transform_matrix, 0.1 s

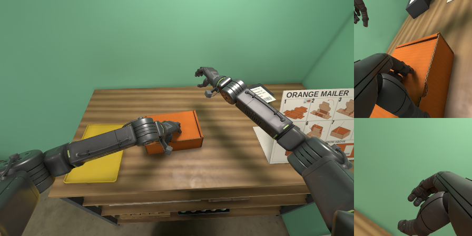R 716 -130 199, 53 41 -74, 78 12 62, 33, tips 12 16 105, 17 62 105, 3 62 106, -11 63 103, -23 65 91. L 488 -6 84, 7 -5 -100, -78 62 -9, 81, tips 13 9 104, 18 -86 105, 3 -91 104, -10 -89 102, -23 -87 86. Base. Head -3 49. Camera 132 -5 631, 65 -3 -76, -5 -100 0
right matrix: -0.343 0.777 0.528 0.716 0.904 0.119 0.411 -0.130 0.257 0.618 -0.743 0.199; gripper: 0.033; thumb: 0.012 0.016 0.105; index: 0.017 0.062 0.105; middle: 0.003 0.062 0.106; ring: -0.011 0.063 0.103; little: -0.023 0.065 0.091
left matrix: -0.626 -0.776 0.073 0.488 -0.780 0.624 -0.054 -0.006 -0.003 -0.090 -0.996 0.084; gripper: 0.081; thumb: 0.013 0.009 0.104; index: 0.018 -0.086 0.105; middle: 0.003 -0.091 0.104; ring: -0.010 -0.089 0.102; little: -0.023 -0.087 0.086
base: 0.000 0.000 0.000
head: -0.052 0.861

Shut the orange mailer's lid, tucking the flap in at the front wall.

right matrix: -0.169 0.769 0.616 0.708 0.969 0.015 0.246 -0.175 0.180 0.639 -0.748 0.203; thumb: 0.013 0.016 0.105
left matrix: -0.633 -0.771 0.068 0.491 -0.774 0.631 -0.053 -0.003 -0.003 -0.086 -0.996 0.106; index: 0.018 -0.089 0.104; middle: 0.003 -0.085 0.105
